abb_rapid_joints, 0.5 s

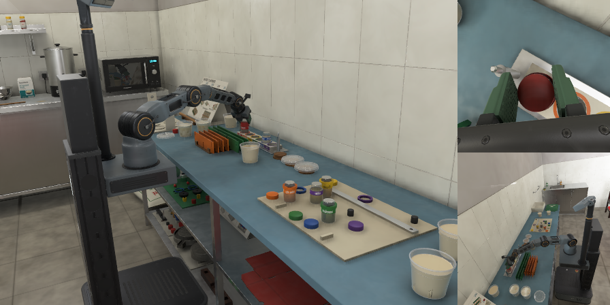R joints -24 70 38 18 30 154, 743 342 899, 54 42 -72, 61 -79 0, 43. Torso joints 467. Base. Camera -281 -1589 1390, 41 86 -30, 90 -44 -4
MoveAbsJ [-24.3,69.8,38.2,18.5,30.5,154.2], vmax, fine, tool0;
g_MoveTo 42.8;
Set_torso [466.5];
Set_base [0.0,0.0,0.0];

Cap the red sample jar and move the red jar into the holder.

MoveAbsJ [-24.4,70.8,37.9,18.8,29.8,153.9], vmax, fine, tool0;
g_MoveTo 57.8;
